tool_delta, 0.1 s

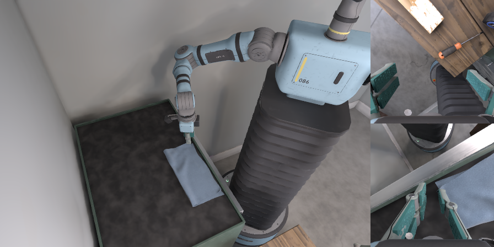R 39 794 651, 9 99 11, -7 12 -99, 24. L 503 675 150, 0 100 0, -94 0 34, 120. Camera 833, 2 74 68, 100 -3 0

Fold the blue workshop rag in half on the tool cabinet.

R498510475493501509520 L500500500
